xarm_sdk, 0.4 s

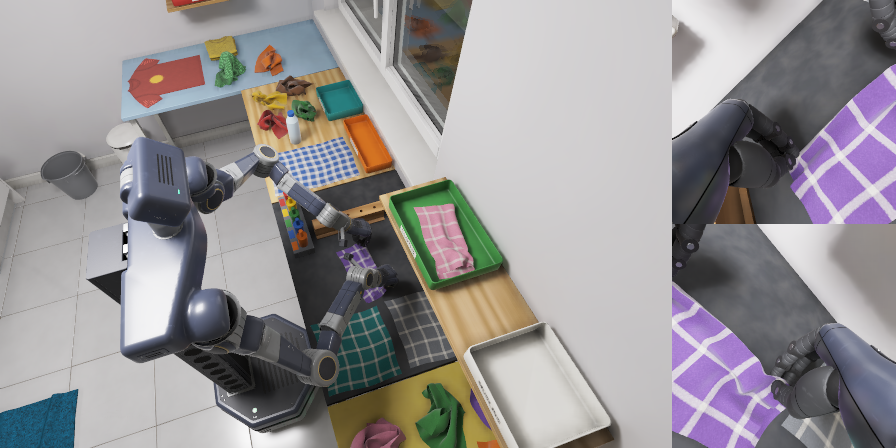R 568 -32 52, 0 1 -100, 95 32 0, 0, tips 17 43 122, 24 57 125, 6 56 124, -10 43 56, -22 42 51. L 554 153 53, 0 0 -100, -100 10 0, 0, tips 17 -48 123, 24 -54 126, 6 -47 124, -10 -40 62, -21 -40 56. Base. Camera 293 -591 1338, 12 55 -82, 95 -30 -6
right.set_servo_cartesian([568.5, -31.8, 52.4, 179.9, -0.3, 108.5])
right.set_gripper_position(0)
right.move_thumb(16.7, 43.1, 122.0)
right.move_index(23.7, 57.4, 124.9)
right.move_middle(5.9, 55.6, 124.4)
right.move_ring(-10.3, 42.9, 55.7)
right.move_little(-22.0, 41.8, 50.6)
left.set_servo_cartesian([553.9, 153.2, 52.9, -179.9, 0.0, -95.6])
left.set_gripper_position(0)
left.move_thumb(16.8, -47.6, 122.5)
left.move_index(23.9, -53.5, 126.1)
left.move_middle(6.4, -46.8, 123.8)
left.move_ring(-9.7, -40.0, 62.0)
left.move_little(-20.7, -39.7, 55.9)
base.move(0.0, 0.0, 0.0)

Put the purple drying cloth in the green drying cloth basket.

right.set_servo_cartesian([568.8, -31.8, 52.1, 179.9, -0.3, 108.5])
right.set_gripper_position(2)
right.move_thumb(16.8, 53.8, 117.6)
right.move_index(22.2, 49.5, 122.1)
right.move_middle(6.0, 49.3, 121.1)
right.move_ring(-10.5, 43.2, 55.6)
right.move_little(-21.6, 41.7, 50.5)
left.set_servo_cartesian([564.5, 151.2, 40.6, -180.0, 0.0, -94.9])
left.set_gripper_position(41)
left.move_thumb(15.0, -34.2, 123.8)
left.move_index(24.4, -61.2, 125.5)
left.move_middle(6.7, -60.3, 124.9)
left.move_ring(-9.7, -40.0, 62.6)
left.move_little(-20.8, -39.0, 59.2)
